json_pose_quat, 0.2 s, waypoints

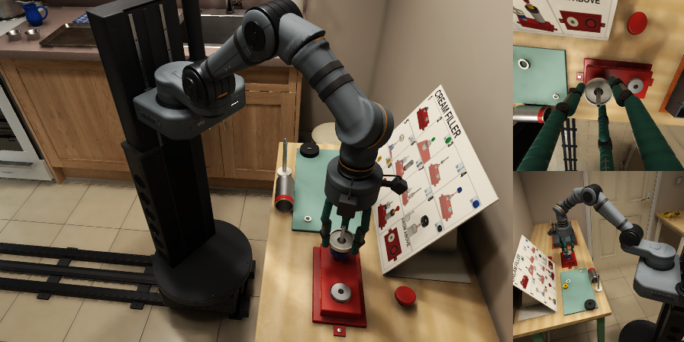R 648 -69 963, 0 0 -100, 99 -14 0, 56. Base. Camera 863 -567 1615, -51 55 -66, 75 66 -2
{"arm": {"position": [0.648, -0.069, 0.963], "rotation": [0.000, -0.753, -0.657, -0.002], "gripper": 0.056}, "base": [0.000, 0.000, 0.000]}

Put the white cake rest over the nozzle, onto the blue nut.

{"arm": {"position": [0.648, -0.069, 0.956], "rotation": [-0.001, -0.753, -0.658, -0.002], "gripper": 0.053}}
